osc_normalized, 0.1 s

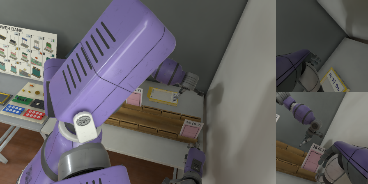R 437 -17 113, 32 56 -76, 58 52 63, 23, tips 15 28 124, 23 66 125, 6 66 125, -10 40 66. L 562 335 94, -19 21 -96, -64 -77 -4, 96, tips 15 16 121, 21 -110 122, 4 -110 124, -13 -110 120. Base. Camera 90 -293 857, 24 65 -72, 95 -30 5

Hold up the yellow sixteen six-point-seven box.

[0.000, 0.000, 0.000, 0.000, 0.000, 0.000, 0.51, 0.000, 0.000, 0.000, 0.000, 0.000, 0.000, 0.000, 0.000, 0.000, 0.000, 0.000, 0.000, 0.005, 0.016, -0.072, 0.000, 0.003, 0.044, -1.00, 0.000, 0.000, 0.000, 0.000, 0.000, 0.000, 0.000, 0.000, 0.000, 0.000, 0.000, 0.000, 0.000, 0.000, 0.000]
